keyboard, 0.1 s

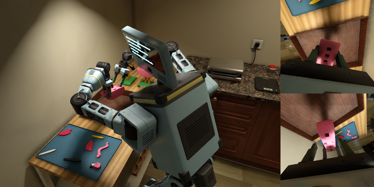R -190 724 1199, -38 87 -32, 67 2 -74, 70. L -258 772 1135, 0 100 1, -65 -1 76, 50. Base. Camera 1010, -2 56 83, 100 3 0

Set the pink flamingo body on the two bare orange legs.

R> f4 s1 L> x10
